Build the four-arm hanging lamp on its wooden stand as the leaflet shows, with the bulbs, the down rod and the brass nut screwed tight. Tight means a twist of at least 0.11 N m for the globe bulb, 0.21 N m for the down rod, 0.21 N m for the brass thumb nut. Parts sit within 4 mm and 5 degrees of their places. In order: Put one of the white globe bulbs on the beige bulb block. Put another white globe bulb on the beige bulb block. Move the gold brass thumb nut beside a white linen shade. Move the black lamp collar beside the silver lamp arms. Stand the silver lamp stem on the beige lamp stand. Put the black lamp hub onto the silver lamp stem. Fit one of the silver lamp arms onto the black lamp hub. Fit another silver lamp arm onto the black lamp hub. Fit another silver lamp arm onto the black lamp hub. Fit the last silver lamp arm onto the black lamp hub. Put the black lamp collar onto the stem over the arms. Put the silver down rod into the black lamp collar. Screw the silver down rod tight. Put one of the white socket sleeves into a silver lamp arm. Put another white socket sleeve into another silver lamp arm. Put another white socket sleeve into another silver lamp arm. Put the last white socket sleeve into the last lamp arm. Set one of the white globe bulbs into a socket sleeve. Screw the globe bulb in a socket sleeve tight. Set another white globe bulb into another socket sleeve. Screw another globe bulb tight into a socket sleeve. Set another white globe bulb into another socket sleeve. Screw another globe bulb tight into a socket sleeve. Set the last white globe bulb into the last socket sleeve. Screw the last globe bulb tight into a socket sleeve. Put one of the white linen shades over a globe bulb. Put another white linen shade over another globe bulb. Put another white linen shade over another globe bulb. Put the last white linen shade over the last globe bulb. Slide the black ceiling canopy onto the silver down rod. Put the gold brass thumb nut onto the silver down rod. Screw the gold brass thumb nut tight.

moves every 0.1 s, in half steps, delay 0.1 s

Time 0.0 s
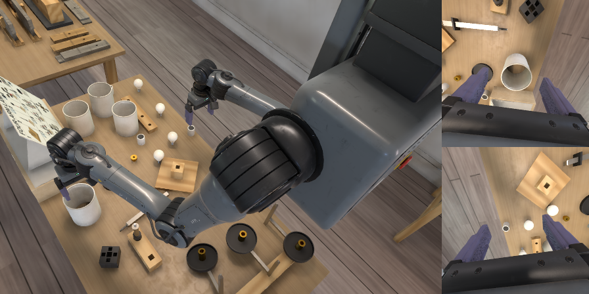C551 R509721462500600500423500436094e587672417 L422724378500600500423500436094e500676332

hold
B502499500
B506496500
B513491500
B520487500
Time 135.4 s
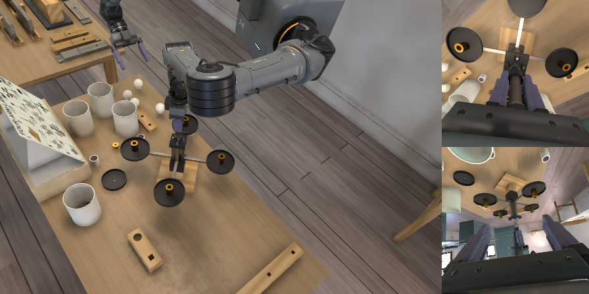C551 R442702510549562439579500562094e466629594 L491710437500600500491500400027e510609375

L499516498
L500514500
L500508500
hold
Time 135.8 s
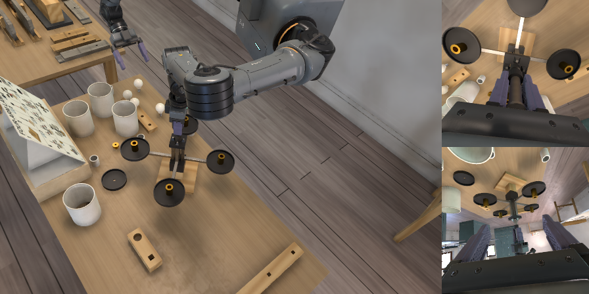C551 R442702510549562439579500562094e466629594 L491713437500600500490500400027e510611375

hold
L500504500500548500500e496490508
L500504500500598500500
L500504500500616500500e493480515
L500504500498618501500
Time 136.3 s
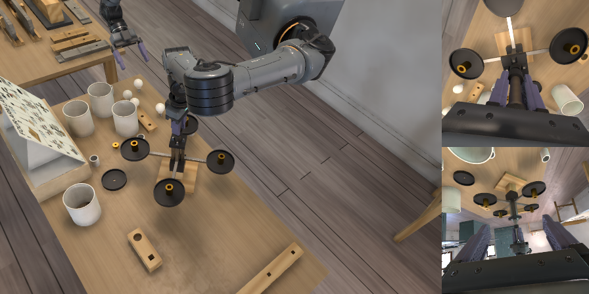C551 R442702510549562439579500562094e466629594 L491713437500600500437500422027e509608376

L500504500498616501500
L500504500498616501500e493480515
L500504500500618500500
L500504500500618500500e495478513
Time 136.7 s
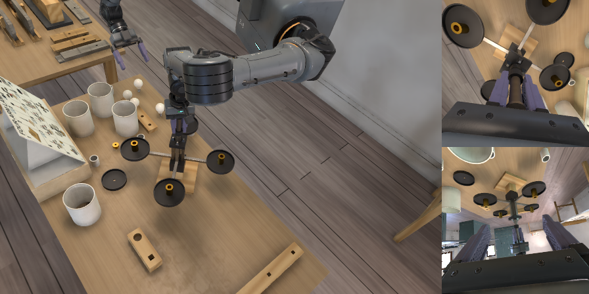C551 R442702510549562439579500562094e466629594 L491713437500600500400500499027e509603378

L500504500498616501500
L500504500498616501500
L500504500499618498500e493478517
L500504500499618498500
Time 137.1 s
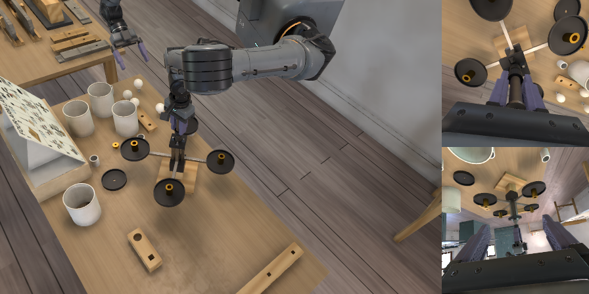C551 R442702510549562439579500562094e466629594 L491713437500600500435500576027e507598381

L500502500500618500500e500496503
L502500499500618500500
L502500499500618500500
L500500500497616500500e498504501
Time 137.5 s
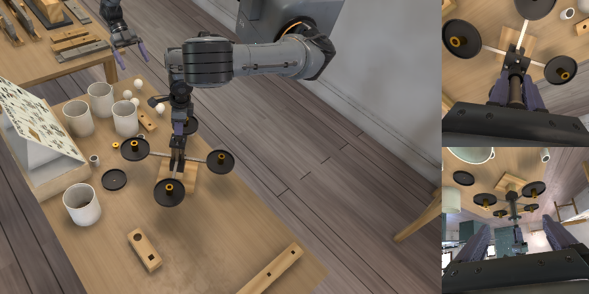C551 R442702510549562439579500562094e466629594 L491713437499600500519500598027e507596382

L500500500497614500500
L499500498499616498500
L499500498500616500500e500500500
L500498500498616501500
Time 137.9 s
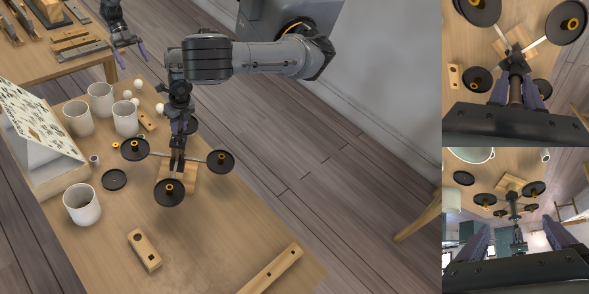C551 R442702510549562439579500562094e466629594 L491713437500600500588500548027e507596382

L500498500498616501500e500506497
L498498501500616500500
L499498498500616500500
L500498500500616500500
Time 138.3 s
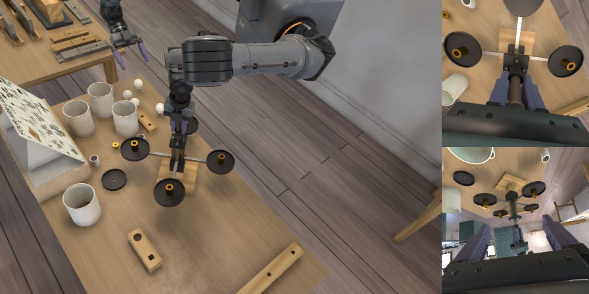C551 R442702510549562439579500562094e466629594 L491713437499600500593500462027e507596383

L500498500499614498500
L500500500499608498510
L499500498500566500508
L500500500500522500500
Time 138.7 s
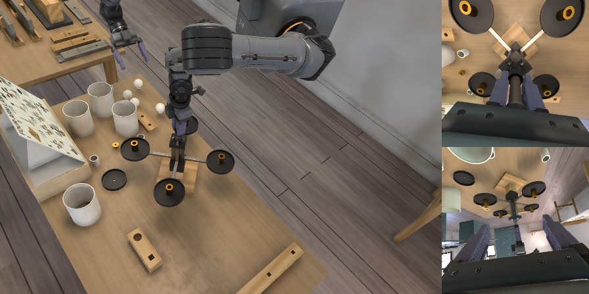C551 R442702510549562439579500562094e466629594 L491713437500600500545500410027e507592386

hold
hold
L499500498500500500500
hold
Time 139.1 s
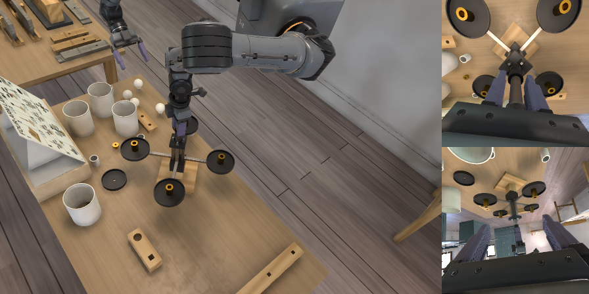C551 R442702510549562439579500562094e466629594 L491713437500600500543500410035e507592386

hold
hold
L500498500500452500500
L500496500500402500500
L501498502500386500500e502518486
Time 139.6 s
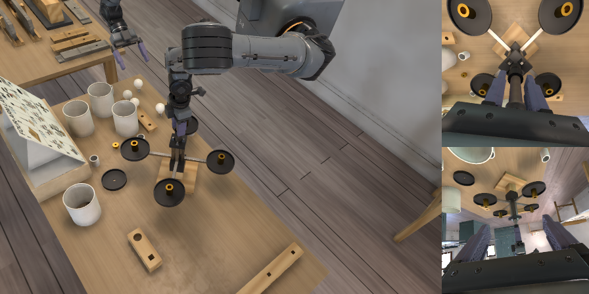C551 R442702510549562439579500562094e466629594 L491712437500600500564500423035e507594384

L501500502500384500500
L500500500501384502500
L502500499501384502500
L500500500500384500500e501520492
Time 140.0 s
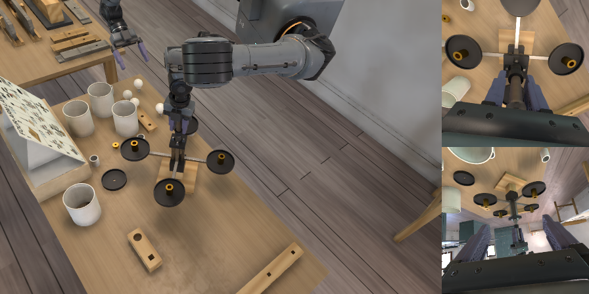C551 R442702510549562439579500562094e466629594 L491712437499600500600501501035e508599380

L498500501500384500500
L500500500500384500500
L500500500500386500500
L500502500500386500500e503518490
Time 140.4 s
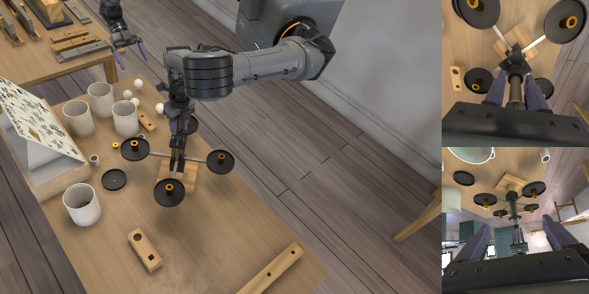C551 R442702510549562439579500562094e466629594 L491712437500600500562500578035e509604377

L500502500498384501500
L500500500500384503500
L500500500501384502500
L500500500500384500500e503518493
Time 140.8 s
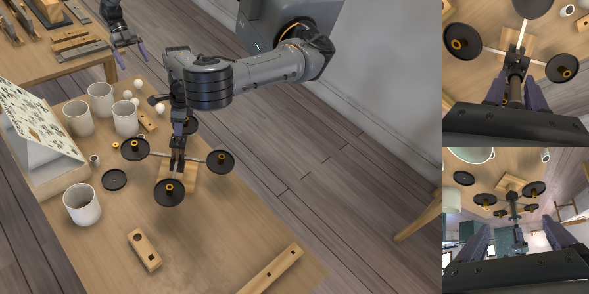C551 R442702510549562439579500562094e466629594 L491712437499600500479500598035e510609375

L500500500500384500500
L500500500500384500500
L500500500500384500500e502516496
L500500500500386500500
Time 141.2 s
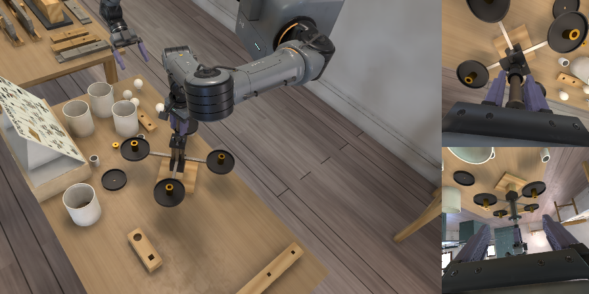C551 R442702510549562439579500562094e466629594 L491712437500600499411500546035e510613374

L498500501501386502500e502502499
L500502500500384500500e498490501
Re500494500 L502500499500384500500
L500498500500384500500e502506496
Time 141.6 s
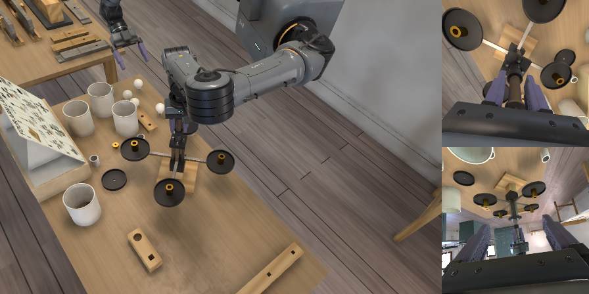C551 R442702510549562439579500562094e466628594 L491713437500600499408500461035e511613374

L500500500500384500500e498492501
L500502500500384500500
L500502500501392502465e503510498
L501502502500434500500
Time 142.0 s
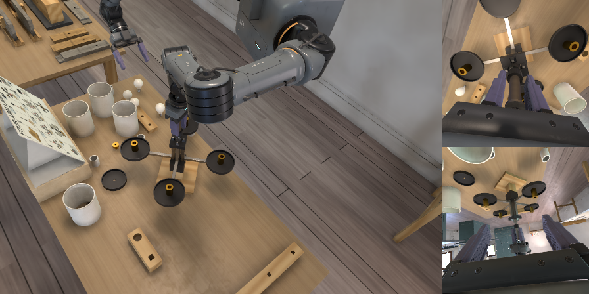C551 R442702510549562439579500562094e466628594 L491713437500600500472500404035e511614374

L500502500500478500500
L500500500
hold
L500500500
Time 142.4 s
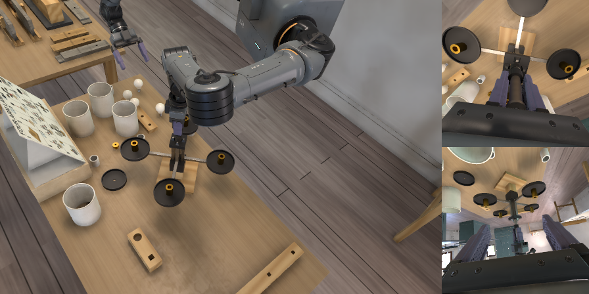C551 R442702510549562439579500562094e466628594 L491713437499600500491500400027e511614374

L500500500500508500500
L500500500500550500500
L500500500500594500500e496482508
L500500500499614498500
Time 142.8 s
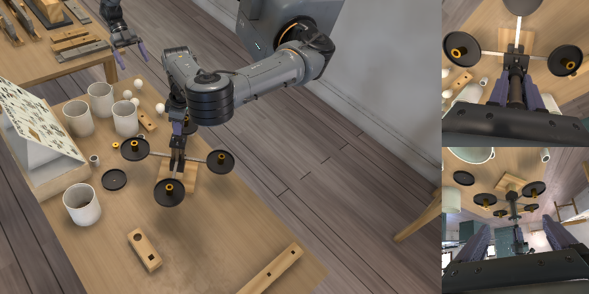C551 R442702510549562439579500562094e466628594 L491713437499600500465500406027e510613374

L500500500499618498500
L500500500500618500500e495478511
L500500500500618500500
R500500500 L499500498500618500500
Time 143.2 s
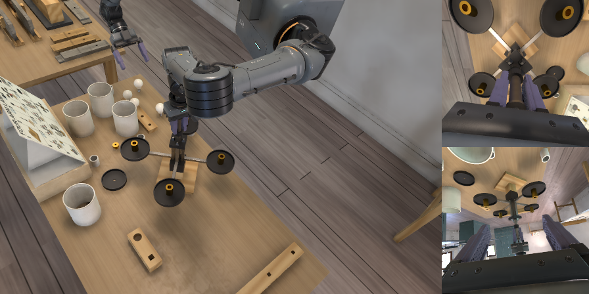C551 R442702510549562439579500562094e466628594 L491713437500600500405500468027e509608376

L499500498500618500500e495478511
L500500500500616500500
L500500500498618501500
L500500500498618501500e495476513
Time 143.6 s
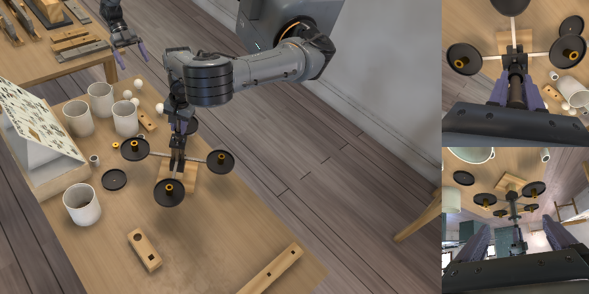C551 R442702510549562439579500562094e466628594 L491713437500600500416500554027e508604378

L499500498500618500500
L499500498499618498500
L500502500499618498500e493476517
L500502500500616500500
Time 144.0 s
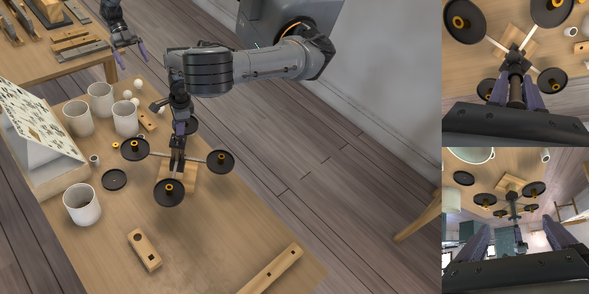C551 R442702510549562439579500562094e466628594 L491713437500600500491500600027e508599381

L500502500500616500500e497492510
L500502500498618501500e498502504
L500502500500618500500
L498500501500618500500e500502500
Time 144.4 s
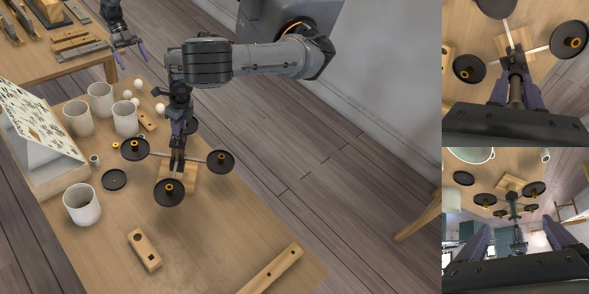C551 R442702510549562439579500562094e466628594 L491713437500600500572500570027e507597382

L498500501500618500500
L500500500500618500500e499494506
L500500500500618500500e500506497
L498500501500618500500
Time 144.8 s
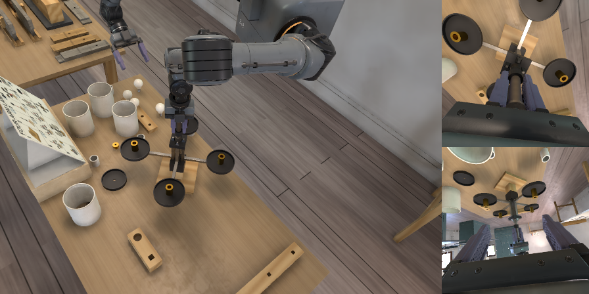C551 R442702510549562439579500562094e466628594 L491713437500600500599500487027e507597382

L498500501499618498500
L500500500499618498500
L500500500500608500510
L502500499500568500508
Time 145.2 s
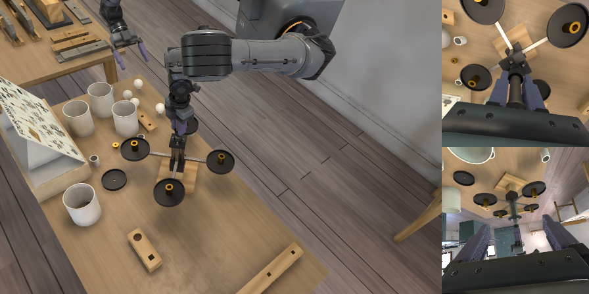C551 R442702510549562439579500562094e466628594 L491713437500600500553500415027e507593385

L500500500
L500500500499504498500
hold
hold
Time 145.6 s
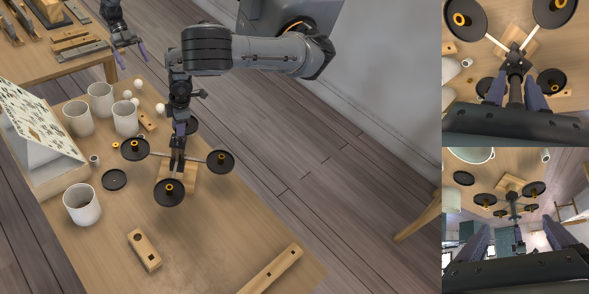C551 R442702510549562439579500562094e466628594 L491713437500600500535500406035e506593385

L500498500500452500500
L500498500501406502500
L500498500501392502500e506520484
L500500500500392500500
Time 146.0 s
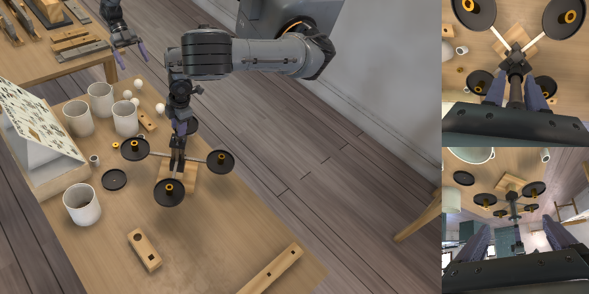C551 R442702510549562439579500562094e466628594 L491713437499600500572500431035e507596382

L500500500500390500500
L500500500500390500500
L500500500500392500500e501518494
L500500500500392500500
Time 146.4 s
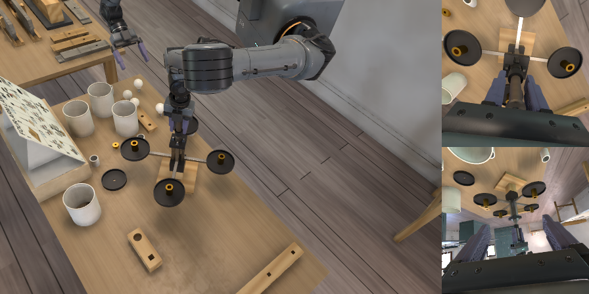C551 R442702510549562439579500562094e466628594 L491713437500600500600500507035e508601380

L500500500500390500500
L500500500500390503500
L500500500498390501500e501518494
L500500500500392500500
